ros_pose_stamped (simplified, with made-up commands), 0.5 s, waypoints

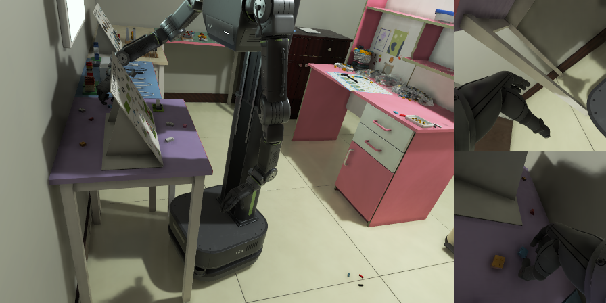R 443 -335 775, 0 0 -100, 82 57 0, 17, tips 14 19 91, 14 59 92, 5 36 62, -8 34 55, -18 33 50. L 115 246 540, 22 9 -97, -97 8 -21, 81, tips 13 10 103, 18 -89 104, 3 -90 105, -11 -90 102, -24 -88 86. Base. Camera 709 987 1361, -50 -70 -51, -85 51 13
right_pose: {position: {x: 0.4431, y: -0.3351, z: 0.7749}, orientation: {x: 0.462, y: 0.887, z: 0.002, w: 0.001}}
right_gripper: {position: 0.0165}
right_thumb: {thumb_x: 0.0138, thumb_y: 0.0187, thumb_z: 0.0906}
right_index: {index_x: 0.0139, index_y: 0.0594, index_z: 0.0921}
right_middle: {middle_x: 0.0052, middle_y: 0.0363, middle_z: 0.0621}
right_ring: {ring_x: -0.0082, ring_y: 0.0340, ring_z: 0.0552}
right_little: {little_x: -0.0179, little_y: 0.0329, little_z: 0.0501}
left_pose: {position: {x: 0.1153, y: 0.2457, z: 0.5395}, orientation: {x: -0.678, y: 0.726, z: -0.043, w: 0.111}}
left_gripper: {position: 0.0806}
left_thumb: {thumb_x: 0.0127, thumb_y: 0.0104, thumb_z: 0.1033}
left_index: {index_x: 0.0177, index_y: -0.0891, index_z: 0.1042}
left_middle: {middle_x: 0.0033, middle_y: -0.0896, middle_z: 0.1052}
left_ring: {ring_x: -0.0105, ring_y: -0.0901, ring_z: 0.1021}
left_little: {little_x: -0.0237, little_y: -0.0879, little_z: 0.0857}
base: {forward: 0.0000, left: 0.0000, turn_left: 0.000}

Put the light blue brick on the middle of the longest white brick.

right_pose: {position: {x: 0.4419, y: -0.3293, z: 0.7576}, orientation: {x: 0.461, y: 0.887, z: 0.002, w: 0.001}}
right_gripper: {position: 0.0166}
right_thumb: {thumb_x: 0.0144, thumb_y: 0.0195, thumb_z: 0.0906}
right_index: {index_x: 0.0138, index_y: 0.0594, index_z: 0.0920}
right_middle: {middle_x: 0.0052, middle_y: 0.0370, middle_z: 0.0620}
right_ring: {ring_x: -0.0082, ring_y: 0.0341, ring_z: 0.0554}
right_little: {little_x: -0.0175, little_y: 0.0333, little_z: 0.0493}
left_pose: {position: {x: 0.1155, y: 0.2459, z: 0.5394}, orientation: {x: -0.678, y: 0.725, z: -0.043, w: 0.112}}
base: {forward: -0.0002, left: 0.0001, turn_left: 0.000}
